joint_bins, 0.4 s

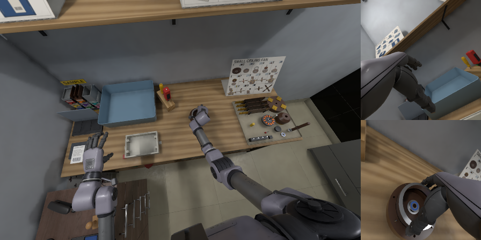R joints 18 -3 54 -34 -39 50, 583 -291 51, 8 -2 -100, 87 -49 8, 96, tips 15 -17 121, 26 110 122, 5 110 124, -16 105 122, -39 99 105. L joints -25 17 131 12 -23 4, 448 280 328, 70 -12 -71, -70 12 -71, 96, tips 15 12 123, 26 -105 124, 5 -106 125, -16 -106 122, -40 -102 103. Torso joints 625. Base. Head -18 66. Camera 216 -18 915, 39 -13 -91, -31 -95 0

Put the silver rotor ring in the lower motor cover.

127 128 130 131 125 125 255 128 128 128 128 128 128 128 128 128 128 128 128 128 128 128 128 128 128 128 128 128 255 128 128 128 128 128 128 128 128 128 128 128 128 128 128 128 128 128 128 128 128 128
